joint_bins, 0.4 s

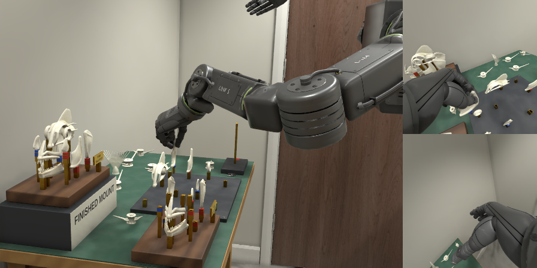R joints 43 132 -26 128 91 -37 119, 426 -404 497, 72 46 -52, 47 -87 -11, 81, tips 13 -10 103, 18 89 104, 3 90 105, -11 90 102, -24 88 86. L joints 58 48 -69 107 49 -53 70, 556 109 159, 0 -45 -89, -100 0 0, 1, tips 13 -31 105, 19 -45 106, 6 -45 106, -9 -34 50, -18 -34 45. Torso joints 765. Base. Camera 306 1133 424, 17 -96 -22, -98 -19 3

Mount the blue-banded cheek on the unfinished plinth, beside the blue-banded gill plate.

128 128 128 128 127 128 129 255 128 128 128 128 128 128 128 128 128 128 128 128 128 128 128 128 176 135 127 185 153 76 0 128 128 128 128 128 128 128 128 128 128 128 128 128 128 128 129 128 128 128
